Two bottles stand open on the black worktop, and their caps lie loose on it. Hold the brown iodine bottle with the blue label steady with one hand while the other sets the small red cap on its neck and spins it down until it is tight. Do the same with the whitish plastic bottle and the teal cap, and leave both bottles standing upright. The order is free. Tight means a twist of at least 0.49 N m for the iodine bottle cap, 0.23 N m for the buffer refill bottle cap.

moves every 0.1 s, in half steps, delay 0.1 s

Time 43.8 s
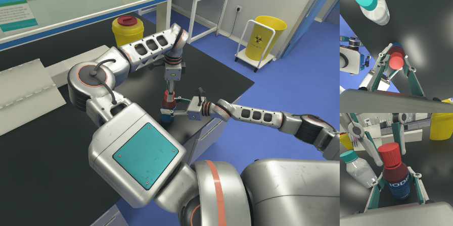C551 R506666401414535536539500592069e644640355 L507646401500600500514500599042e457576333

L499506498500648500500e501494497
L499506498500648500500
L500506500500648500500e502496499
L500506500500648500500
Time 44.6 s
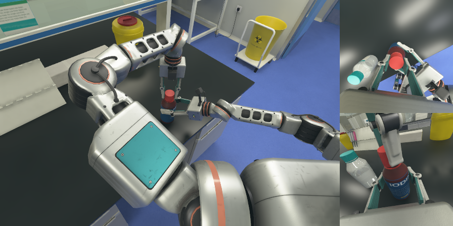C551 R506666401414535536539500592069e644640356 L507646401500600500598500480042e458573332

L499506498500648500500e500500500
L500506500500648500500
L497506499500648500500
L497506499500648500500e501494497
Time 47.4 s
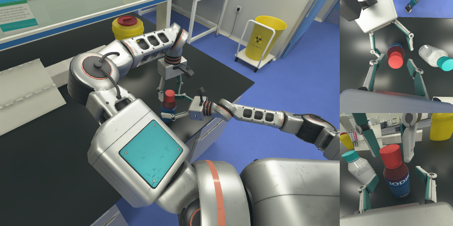C551 R509664400414535536539500592120e648640357 L507644401500600501418501443086e459569331

R596440460 L501446491510444499534
R605438454e614484515 L500456489516422497500
R595446458e601482511 L501474485519402493500
R577458466e580482505 L500488481521388488500
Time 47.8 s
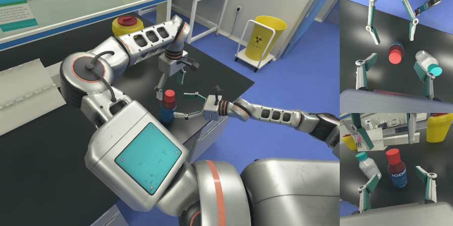C551 R525654393414535537539500592120e665638359 L507636399500600508444507417120e456567326

R550476478e552488503 L500496481522380484500e459524462
L500500481522376479500e459528463
L500500481523376475500e463532467
L499502479522376471500e464530464
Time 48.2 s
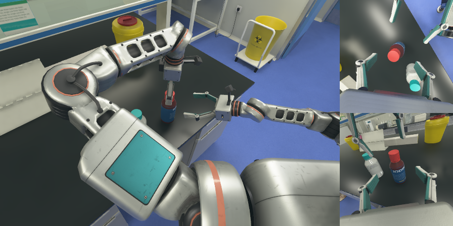C551 R531651391414535536539500592120e671637359 L507636396500598521509521403120e450571320

L499500479520376467500e464532464
R502500499 L501500478519376464500e467532467
L502500480519376459500e471536472
L501502478518378455500
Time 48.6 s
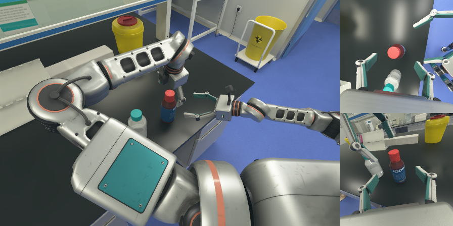C551 R531651391414535536538500592120e671637359 L507636393500595532572523434120e444576315

L500500481516386456500
L500500483515400459500
L500500487511424466500
L500500489508448476500
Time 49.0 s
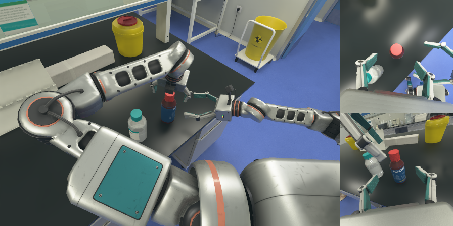C551 R531651391414535536538500592120e671637359 L507636390500591541599506487120e441580311

L500500494504470486500
hold
hold
L500500500
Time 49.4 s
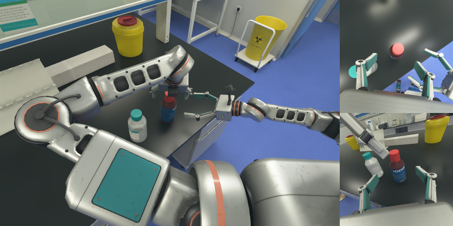C551 R531651391414535536538500592120e671637359 L507636389500591542600500500120e440581310

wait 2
L499510504
L501524508
L501548515e501518515
L502570523502500499500e500528519
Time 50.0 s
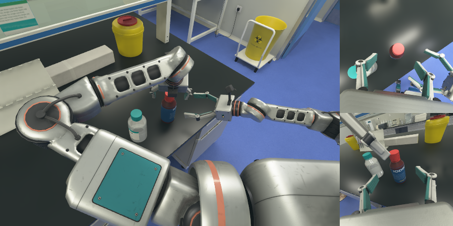C551 R531651391414535536538500592120e671637359 L507639390500591542600500500120e440582311

L500586530
L499596534504500501500
L500596536e510516528
L502590535e515502531
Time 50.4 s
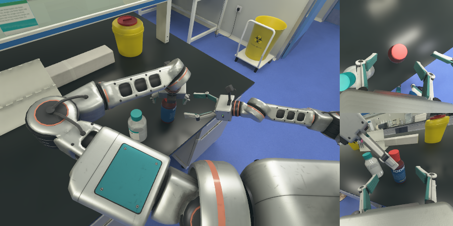C551 R531651391414535536539500592120e671637359 L507653395500590543600500500120e441586315

L501580534e520492531
L500568530e516494528
L500550523e514496522
L500534517e510498516
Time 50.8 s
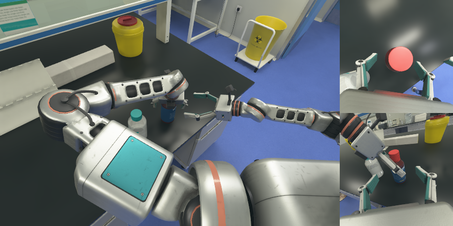C551 R531651391414535536539500592120e671637359 L507665400499590543600500500120e444585320

L499518509e507494508
Le503496503
hold
L500500500500500500460
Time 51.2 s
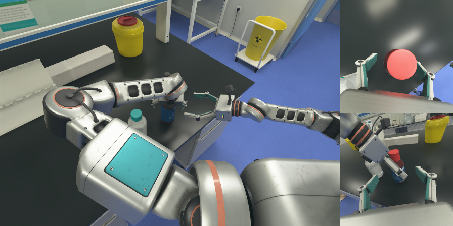C551 R531651391414535536538500592120e671637359 L507667401500590544600500500120e445585321

L500500500500500500460
L500500500500500500460
L500500500500500500460
L500500500500500500460
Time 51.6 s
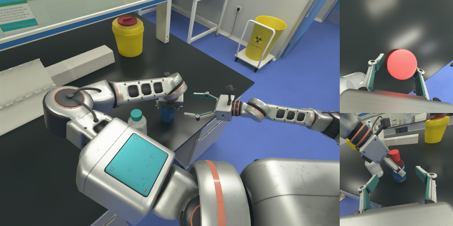C551 R531651391414535536538500592120e671637359 L507667401500590544600500500078e445585321

L500500500500500500460
L500500500500500500490
L500500500500500500490
L500500500500500500490
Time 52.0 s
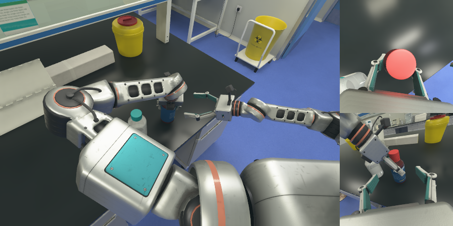C551 R531651391414535536538500592120e671637359 L507667401499590544600500500069e445585321

L500494500
L498486501
L487476500
L471466502500498500500
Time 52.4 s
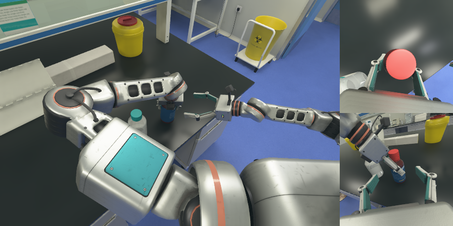C551 R531651391414535536538500592120e671637359 L506666401499590544600500500069e445584320

L439468502500496500500
L410472502500494500500
L384482503500492500500e454538425
L371488501500492500500e455548421
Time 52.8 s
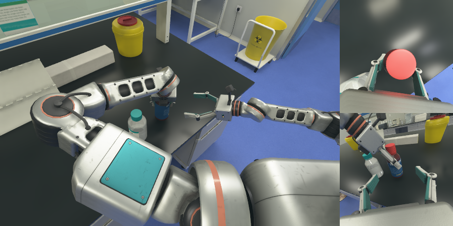C551 R531651391414535536538500592120e671637359 L497662402499590543600500502069e442585315

L363492502500492500500e462546424
L361494503500492500500e469542430
L361494503500492500500e475538437
L361494503501492502500e480540443
